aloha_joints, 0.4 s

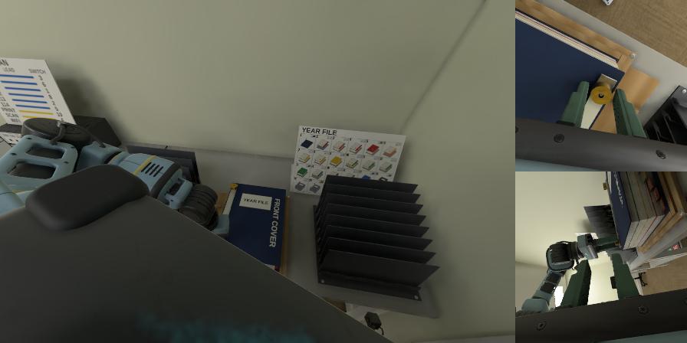R joints -11 24 -26 117 102 -40 -5, 247 -14 146, 29 96 -2, 1 -3 -100, 28. L joints 87 68 -116 135 56 -66 -71, 257 286 106, 1 -2 -100, -55 83 -2, 33. Torso joints 503. Base. Head 30 45. Camera 103 41 680, 61 35 -71, 50 -87 0
[1.526, 1.189, -2.032, 2.355, 0.982, -1.158, -1.245, 0.30, -0.183, 0.420, -0.459, 2.044, 1.780, -0.697, -0.084, 0.26, 0.503, 0.000, 0.000, 0.000, 0.524, 0.787]

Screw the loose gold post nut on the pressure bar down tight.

[1.428, 1.204, -1.920, 2.356, 0.980, -1.193, -0.565, 0.00, -0.183, 0.420, -0.459, 2.044, 1.780, -0.697, -0.083, 0.26, 0.503, 0.000, 0.000, 0.000, 0.524, 0.786]
